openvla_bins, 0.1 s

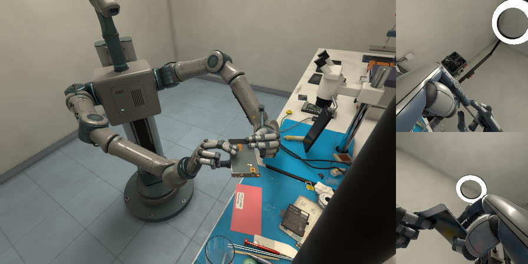R 91 63 515, 92 11 -37, -16 -78 -61, 24, tips 15 29 121, 24 68 123, 6 68 122, -8 31 78, -18 32 70. L 141 26 542, -85 14 -51, -53 -19 83, 0, tips -1 -53 116, 19 -37 114, 8 -57 125, -8 -29 64, -17 -31 56. Camera 582, -7 -77 -63

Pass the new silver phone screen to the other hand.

128 128 128 128 128 128 35 126 116 133 129 134 130 128 133 130 127 129 131 128 129 131 128 128 128 128 128 128 0 128 128 128 128 128 128 128 128 128 128 128 128 128 128 128
